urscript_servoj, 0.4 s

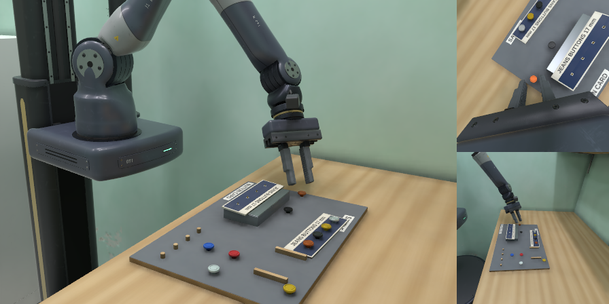R joints -24 46 98 -59 32 -71, 536 103 43, 44 -30 -85, -57 -82 0, 28. Torso joints 473. Camera 934 -668 355, -58 76 -29, 80 61 2
servoj([-0.4205, 0.8032, 1.7100, -1.0226, 0.5583, -1.2417])
rq_move(189)
set_torso([0.473])

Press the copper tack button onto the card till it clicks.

servoj([-0.4119, 0.8185, 1.7020, -1.0353, 0.5499, -1.2335])
